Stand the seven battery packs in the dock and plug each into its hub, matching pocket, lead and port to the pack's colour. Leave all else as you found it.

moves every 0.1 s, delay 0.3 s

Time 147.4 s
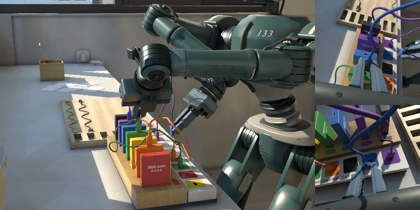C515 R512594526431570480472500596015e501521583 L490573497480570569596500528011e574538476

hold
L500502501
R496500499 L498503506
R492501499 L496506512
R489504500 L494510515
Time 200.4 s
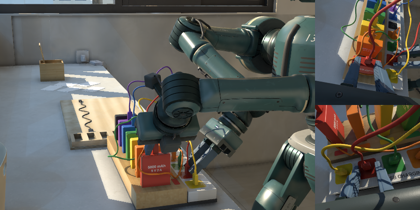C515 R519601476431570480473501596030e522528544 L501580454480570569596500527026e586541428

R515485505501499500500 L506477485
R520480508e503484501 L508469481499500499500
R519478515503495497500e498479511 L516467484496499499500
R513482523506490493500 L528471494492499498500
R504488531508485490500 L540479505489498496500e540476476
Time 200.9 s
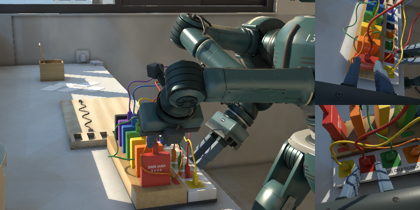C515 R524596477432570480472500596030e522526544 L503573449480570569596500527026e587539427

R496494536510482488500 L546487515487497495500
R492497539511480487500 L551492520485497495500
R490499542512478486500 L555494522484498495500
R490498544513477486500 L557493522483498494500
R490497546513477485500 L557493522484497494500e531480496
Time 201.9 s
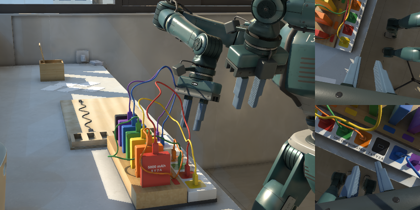C515 R521587518485598485416495554030e510518597 L551557463489596527593500537026e622517414

R498499509
L499501500500500500500
L500500500
R500500499500500500500
L500500500
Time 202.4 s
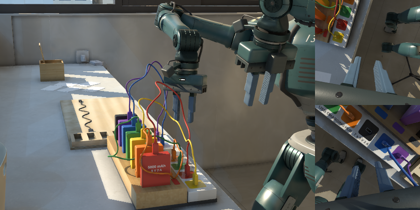C515 R519587527497600492408500540030e511519605 L553557464490597524593500537026e623516414

B500498500
B500496499
B500493499
B500490498
B500487498
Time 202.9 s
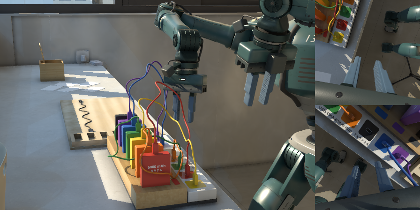C515 R519587527497600492408500540030e511519605 L553557464490597524593500537026e622516414

B500485498
B499483497
B499480497
B500478496
B500476496
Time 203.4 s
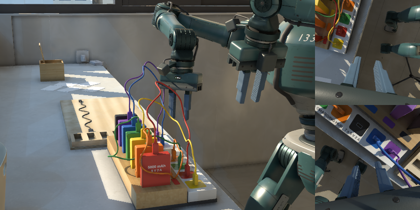C515 R516587534497600492409500541030e508519611 L550557471491597524593500536026e619516419

B499474496
B499471496
R500500501 B500469495
B500468494
B499466494
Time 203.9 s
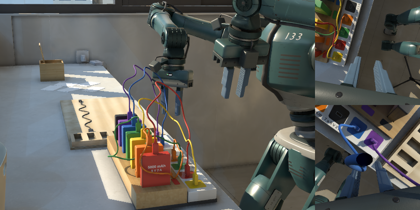C515 R510587548496600492409500542030e503519626 L543557484491597524594500535026e611516433

B499465495
B499463495
B499463494
B499461493
B499461493
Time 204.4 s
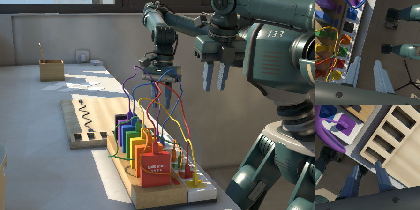C515 R502587567496600492410500544030e497519645 L534557503491597524594500533026e600516450

B499460494
B499459494
B500459493
B500459493
B499460493
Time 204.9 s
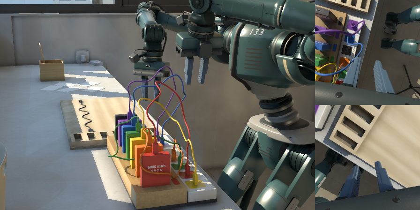C515 R494587589496600492411500546030e490519667 L524557524492597525595500531026e589516469

B499460494
B499460494
B499460494
B499461493
B499462494
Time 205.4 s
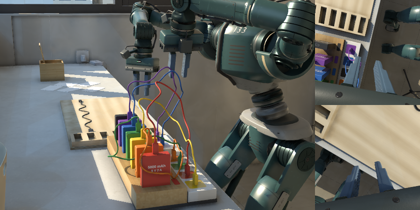C515 R486587612496600492412500548030e484519690 L514557546493597525596500528026e578516490

B499464494
B499465494
B500466494
B500468495
B499470495
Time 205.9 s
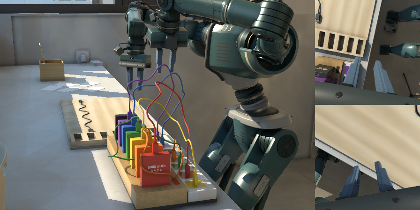C515 R479587631496600492413500550030e480519707 L506557564493597525597500526026e570516505

B499472496
B500473496
B500476496
B499478496
B499480497
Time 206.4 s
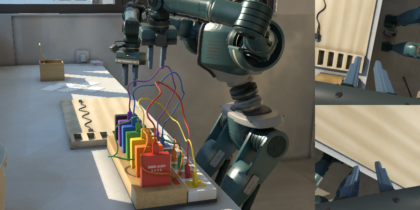C515 R473587650496600492414500552030e475519728 L499557583494597525597500524026e561516524

B500483497
B500485498
B500488498
B500491498
B500493499
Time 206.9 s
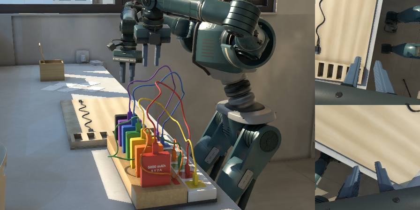C515 R470587660496600492415500553030e473519737 L495557593494597525597500523026e557516532

hold
B500498500
hold
hold
R499500500500500500490 L499501500499500500496
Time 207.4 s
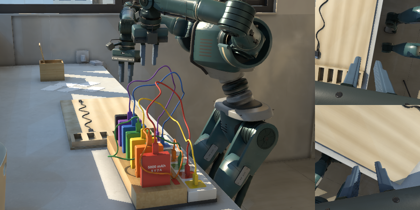C515 R469587664496600492415500553030e472519742 L494557596494597525597500523026e555516537

R495501501503497500500 L494506496496500499500
R489503503507494499500 L486513492491500498500
R480506505512490498500 L474525485483499496500
R472508507517485497500 L464534480476499494500
R466509509520482497500 L459538477473499493500
